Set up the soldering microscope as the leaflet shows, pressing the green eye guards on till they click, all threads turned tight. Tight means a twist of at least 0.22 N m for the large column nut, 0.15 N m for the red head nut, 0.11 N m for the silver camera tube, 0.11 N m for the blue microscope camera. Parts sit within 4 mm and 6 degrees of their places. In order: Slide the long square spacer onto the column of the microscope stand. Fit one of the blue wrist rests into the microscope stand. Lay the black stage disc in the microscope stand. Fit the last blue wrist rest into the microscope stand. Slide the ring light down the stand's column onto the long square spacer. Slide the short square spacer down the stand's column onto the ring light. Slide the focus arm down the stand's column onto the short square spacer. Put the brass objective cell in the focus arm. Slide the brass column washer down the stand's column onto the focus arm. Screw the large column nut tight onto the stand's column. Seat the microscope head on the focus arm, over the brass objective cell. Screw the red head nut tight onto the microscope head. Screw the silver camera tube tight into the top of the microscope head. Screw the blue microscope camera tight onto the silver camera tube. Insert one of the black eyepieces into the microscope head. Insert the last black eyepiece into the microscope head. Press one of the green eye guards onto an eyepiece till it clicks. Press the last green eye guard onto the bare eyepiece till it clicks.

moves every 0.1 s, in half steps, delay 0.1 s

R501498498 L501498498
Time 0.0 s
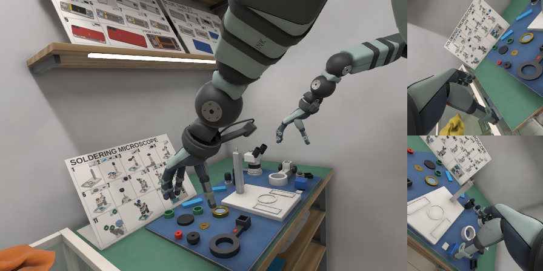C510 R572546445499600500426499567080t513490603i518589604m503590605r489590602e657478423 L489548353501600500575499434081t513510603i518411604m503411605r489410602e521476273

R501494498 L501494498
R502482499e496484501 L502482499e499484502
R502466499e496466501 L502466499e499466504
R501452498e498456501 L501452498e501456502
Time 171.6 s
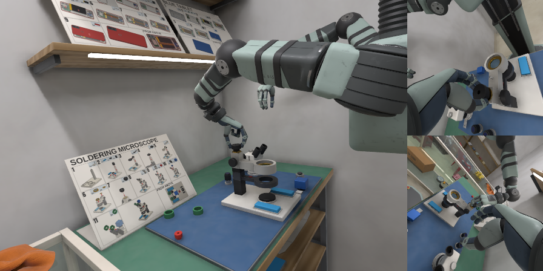C510 R567518494500600500428500431042t513512604i520567605m506567605r492534555e645450477 L525549458500600500400500500029t513482604i520439605m505440605r492464547e522479395

hold
hold
hold
L501498496500500500500
hold
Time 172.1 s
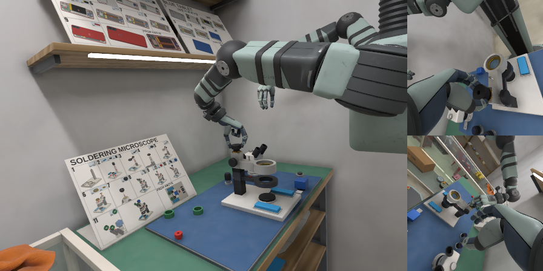C510 R567518494500600500428500431042t513512604i520567605m506567605r492534555e645450477 L525549458500600500400500501029t513481604i520439605m505440605r492464547e522480395

hold
hold
L501498496500500500500
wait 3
L500498494500496500500t501488497i500506499m500505498
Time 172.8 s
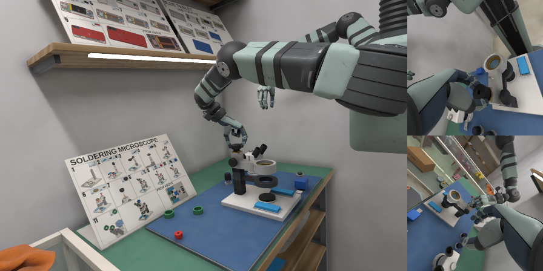C510 R567518494500600500428500431042t513512604i520567605m506567605r492534555e645450477 L525549458500600500400500501029t513482604i520439605m505440605r492464547e522480395

L502498491498492501500t500496500i500502500m500502500
L502498491498488501500t500501500i500499500m500499500
L500500494500482500500
L500500494500464500500t501500500i500499500m500499500
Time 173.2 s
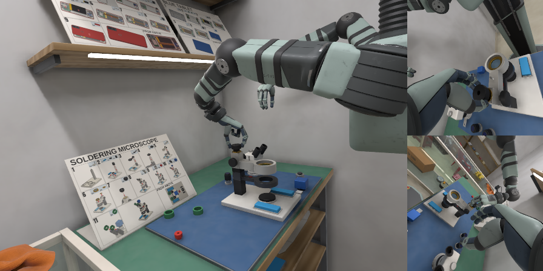C510 R567518494500600500428500431042t513512604i520567605m506567605r492534555e645450477 L525549458500600499400500492033t512484605i520438605m505438605r492464547e522478394

L500498494500442500500t502500500i500498500m500499500
L503498495500418500500t502502500i500496500m500497500
L503498495502402499500t501505500i500495500m500494500r500501503
L501498498502394499500t500504500m500495500r500502505
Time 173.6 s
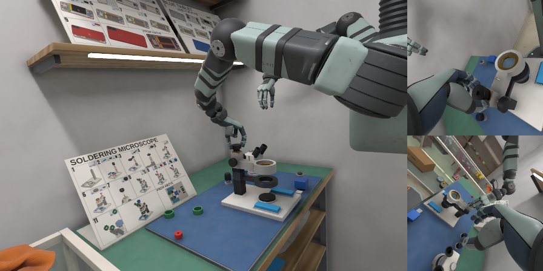C510 R567518494500600500428500431042t513512604i520567605m506567605r492534555e645450477 L525549457501600499427500432041t513487605i520434605m505434606r492465549e519466384

L501498498501394502500m500498500r500502505
L501498498501394502500r500501505e514458474
L500498500500392500500
L500498500500392500500
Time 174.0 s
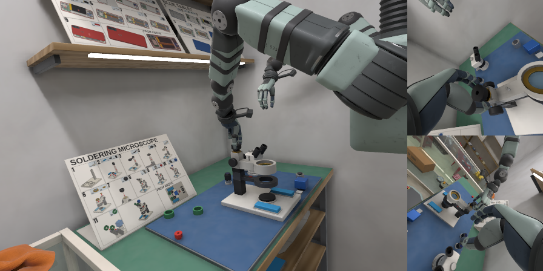C510 R567518494500600500428500431042t513512604i520567605m506567605r492534555e645450477 L526549457501600499488499401043t513488605i520433605m505433606r492467554e523456377

L499498498501392502500r500500501
L499498498501392502500
L502498499502394501500r500500501
L500498500502404501500
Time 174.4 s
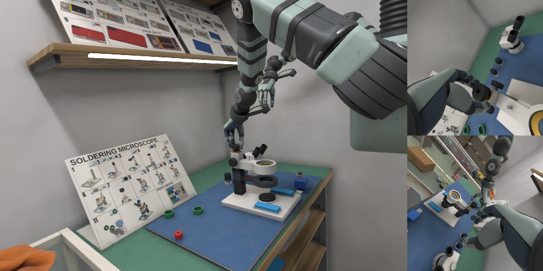C510 R567518494500600500428500431042t513512604i520567605m506567605r492534555e644450477 L526548457500600500569500427043t513488605i520433605m505433606r492467555e538451387

L499500498500422500500
L499500496500454500500
L499500496500482500500
hold
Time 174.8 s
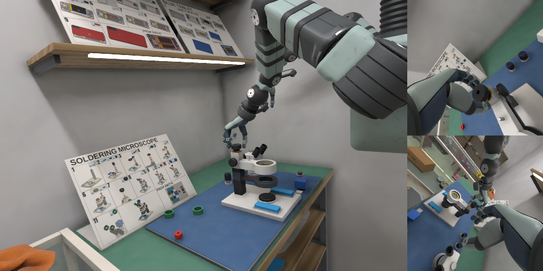C510 R567518494500600500428500431042t513512604i520567605m506567605r492534555e644450477 L525548458500600500587500450043t513488605i520433605m505433606r492466556e545453394

hold
Lt500498500i500502500m500502500
Lt500495500i500505500m500505500
Lm500505500
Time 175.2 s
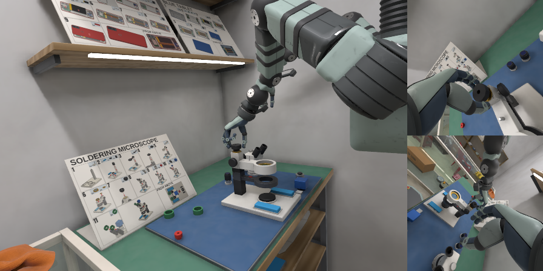C510 R567518494500600500428500431042t513512604i520567605m506567605r492534555e644450477 L525548458500600500587500450039t513487605i520435605m505435606r492466556e546454394

Lt500495500i500505500m500505500
Lt499496500i500505500m500505500
Lt499500500i500501500m500501500
Lt500494499i499503500m500503499r500500499
Lt501487497i499506499m500506498r500500498
L501498496500504500500t501482496i499509498m500508497r500500497
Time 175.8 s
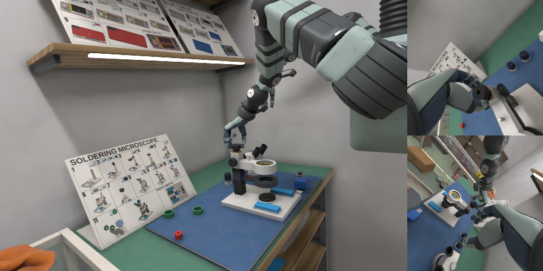C510 R567518494500600500428500431042t513512604i520567605m506567605r492534555e644450477 L525548458500600500587500450031t513483605i520438606m505439606r492466555e546454394

L501498496500524500500
L499498496500548500500t501483496i499510498m500510497r500500498
L499498496502576499500r500500498
L501498496501596498500r500500498
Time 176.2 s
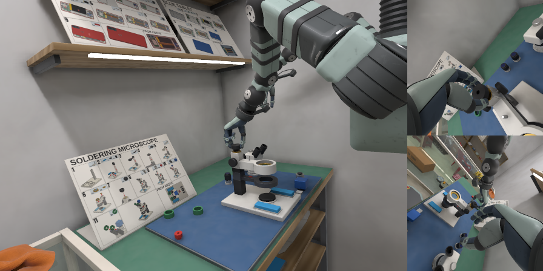C510 R567518494500600500428500431042t513512604i520567605m506567605r492534555e644450477 L525549458500600500565500424030t514482604i520439605m505439605r492466552e539451388

L501498496499606498500r500500498
L501498496500608500500e423528452
L503498497500608500500t500483496r500500498
L503498497500608500500
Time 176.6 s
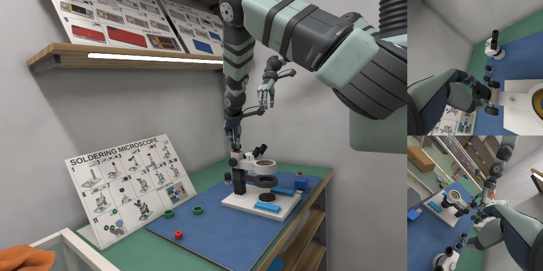C510 R567518494500600500428500431042t513512604i520567605m506567605r492534555e645450477 L525549458501600499493499400030t513482604i521439605m505439605r492466550e523455378

L503498497502608499500
L501498496502610499500r500499499
L501498496500608500500
L503498495500608500500
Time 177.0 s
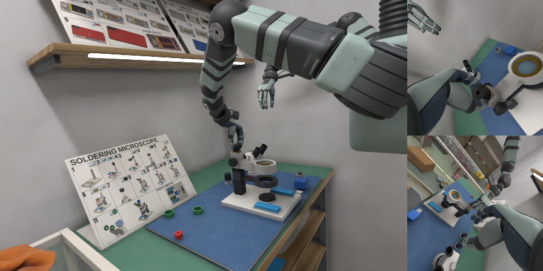C510 R567518494500600500428500431042t513512604i520567605m506567605r492534555e645450477 L525549458500600499423500436030t513482605i521440605m505439605r492466548e519465383

L503498495500608500500
L503498495500600500500t502482495r500499499
L502498493500564500500
L502498493500524500500
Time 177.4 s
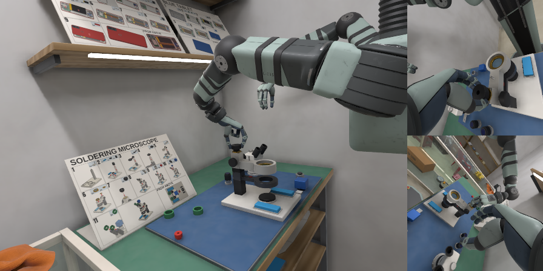C510 R567518494500600500428500431042t513512604i520567605m506567605r492534555e645450477 L525549458500600499400500500030t513482605i520440605m505440605r492465547e522479395

hold
hold
hold
hold
Lt501486497i499506499m500506498r500499500
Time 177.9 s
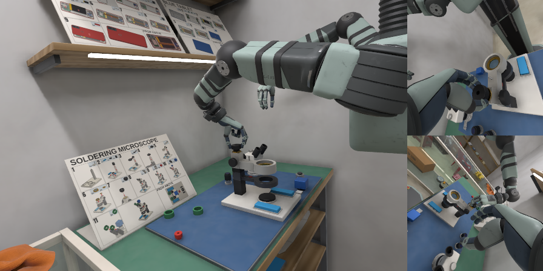C510 R567518494500600500428500431042t513512604i520567605m506567605r492534555e645450477 L525549458500600500400500501030t513482604i520440605m505440605r492464547e522480395

L500498494500494500500t500495499i500502499m500502499r500499500
L500498494500488500500t500501500i500499500m500499500r500501500
L501498496498480501500r500501500
L501498496500462500500i500499500
L501498496500442500500t501500500i500499500m500499500
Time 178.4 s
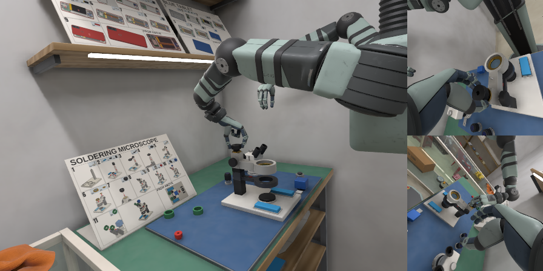C510 R567518494500600500428500431042t513512604i520567605m506567605r492534555e645450477 L525549458500600499401500484033t512484605i521439605m505438605r492465547e521476392

L501498496500418500500t501503500i500497500m500497500
L501498496500400500500t500505500i500493500m500494500r500501502e487442443
L501498496500394500500i499495500m500494500r500501504
L501498498500394500500t500502500m500497500r500500506
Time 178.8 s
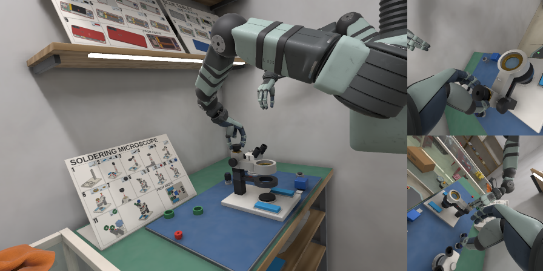C510 R567518494500600500428500431042t513512604i520567605m506567605r492534555e645450477 L526549457501600498434499425043t513488605i520433605m505433605r492466549e519463381

L499498498502394501500r500501505
L500498500502392501500m500501500r500501504
L500498500500392500500
L502498499500394500500
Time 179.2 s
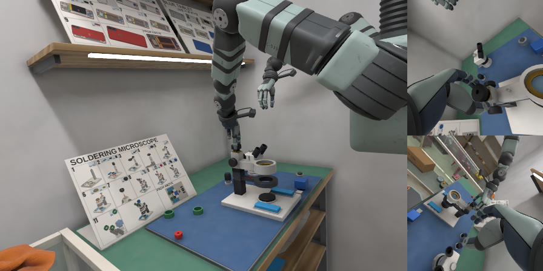C510 R567518494500600500428500431042t513512604i520567605m506567605r492534555e645450477 L525549457501600499508499400044t513489605i520433605m505432605r492467555e526454379

L502498499501394502500
L499498498501394502500
L499498498502406501500e566510562
L499498498502424499500
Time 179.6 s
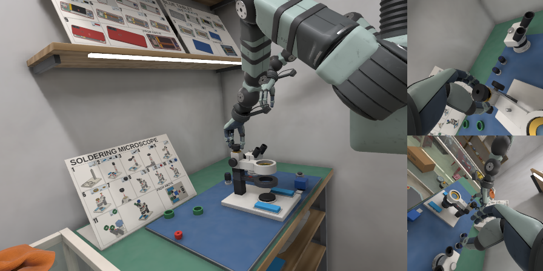C510 R567518494500600500428500431042t513512604i520567605m506567605r492534555e644450477 L526548458500600500574500432043t513489605i520433605m505433605r492467555e541452390

L499500496500454500500
L499500496
hold
hold
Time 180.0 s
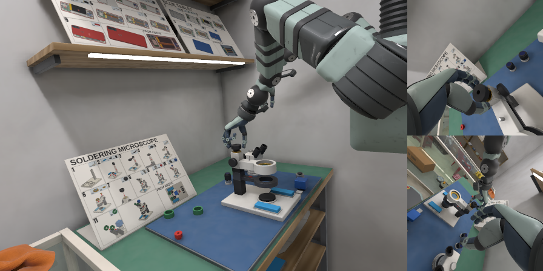C510 R567518494500600500428500431042t513512604i520567605m506567605r492534555e644450477 L525548458500600500586500449043t513489605i520433605m505433605r492467555e545454394

Lt500498500i500502500m500502500
Lt500495500i500505500m500505500
Lt500495500m500505500
Lt500495500i500505500m500505500
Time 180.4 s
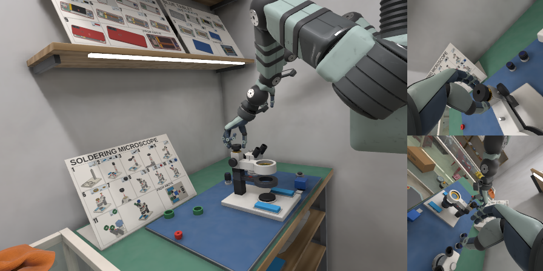C510 R567518494500600500428500431042t513512604i520567605m506567605r492534555e644450477 L525548458500600500586500449036t513485605i520436605m505437606r492467555e545454394

Lt500496500i501500500m500506500
Lt500496500i500499500m500501500
Lt500497499i500503499m500502499
Lt500491498i499507499m500505498r500499499
Lt501485497i499509499m500509497r500500497
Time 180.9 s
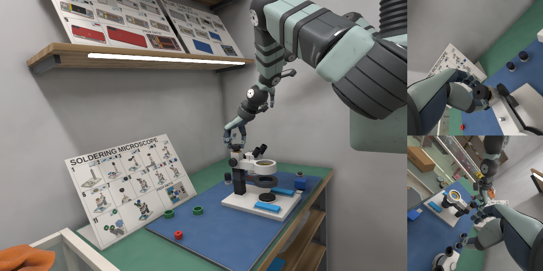C510 R567518494500600500428500431042t513512604i520567605m506567605r492534555e644450477 L525549458500600500586500448031t513482604i520437605m505438605r492466554e545454394

Lt501484496i499509498m500510497
L501498496500504500500t501484496i499510498m500510497r500500498
L501498496500522500500r500500498
L501498496500548500500r500500498
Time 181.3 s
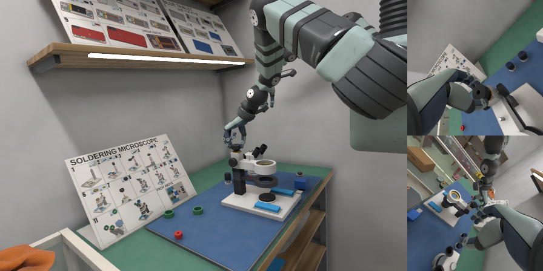C510 R567518494500600500428500431042t513512604i520567605m506567605r492534555e644450477 L525549458500600500582500443030t513481604i520438605m505439605r492466552e544453393

L501498496499576498500r500500498
L501498496499596498500t501487497i499508499m500509498r500500498
L501498496502606499500t501485496i499509498m499509497r500499498
L503498495502608499500t501484496m499510497
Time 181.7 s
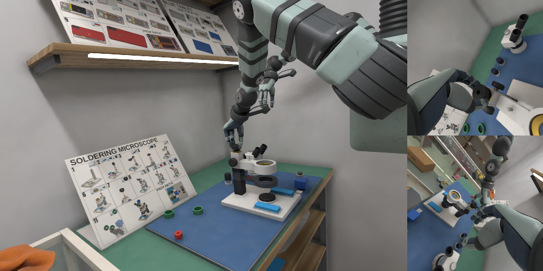C510 R567518494500600500428500431042t513512604i520567605m506567605r492534555e644450477 L525549458501600500531499405030t513481604i520438605m505439605r492466549e530452381

L503498495500608500500i499510498r500499499
L503498497500610500500t500485496r500499499
L503498495500610500500
L501498496499608498500t500487497i499507499m501508498
